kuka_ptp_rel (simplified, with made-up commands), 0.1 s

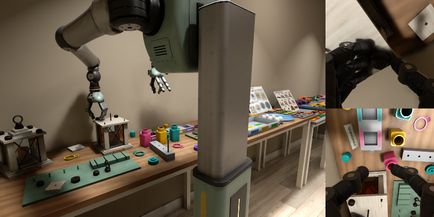R joints 115 39 -119 116 -70 12 -12, 478 -199 324, -1 0 -100, -100 7 1, 29, tips 0 -24 145, 23 102 129, 0 23 146, -23 101 131. L joints 84 17 -103 62 -75 2 2, 628 137 191, 0 0 -100, 69 72 0, 30, tips 0 25 145, 23 -22 146, 0 -23 147, -23 -23 147. Torso joints 922. Base. Camera -416 543 426, 74 -65 -18, -66 -75 -2

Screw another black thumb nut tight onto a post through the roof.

R: PTP_REL {A1 -0.05, A2 -0.01, A3 -0.02, A4 -0.02, A5 0.04, A6 -0.05, A7 -0.01}
R: GRIP(29.8)
L: PTP_REL {A1 -0.35, A2 0.01, A3 0.67, A4 -0.11, A5 -0.31, A6 -0.76, A7 11.92}
L: GRIP(29.9)
